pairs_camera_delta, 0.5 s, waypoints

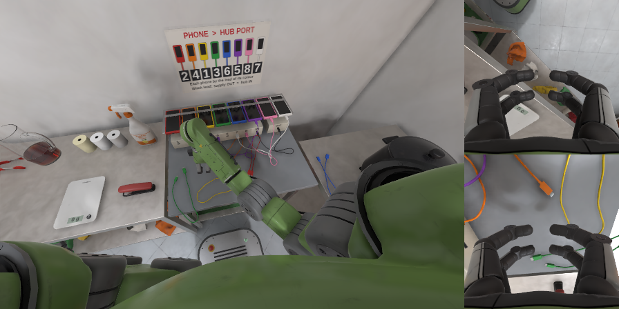R -130 51 749, 0 53 85, 11 84 -53, 23, tips 19 -20 131, 18 20 131, -18 19 131, -18 -19 131. L -572 370 516, 0 53 85, -55 71 -44, 21, tips 18 18 131, 18 -18 130, -18 -19 130, -18 19 131. Base. Camera 737, 0 -53 -85

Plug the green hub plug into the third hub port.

R: position x=-68 y=+37 z=+5 rotation rx=+0.5 ry=+26.4 rz=+42.7 grip=-1 thumb thumb_x=+0 thumb_y=+0 thumb_z=+0 index index_x=+0 index_y=+0 index_z=+0 middle middle_x=+0 middle_y=+1 middle_z=+0 ring ring_x=+0 ring_y=-1 ring_z=+0 | L: position x=+0 y=+0 z=+0 rotation rx=+0.0 ry=+0.1 rz=+0.0 grip=-1 thumb thumb_x=+0 thumb_y=-1 thumb_z=-1 index index_x=+0 index_y=+0 index_z=+0 middle middle_x=+0 middle_y=+0 middle_z=+0 ring ring_x=+0 ring_y=+0 ring_z=+0
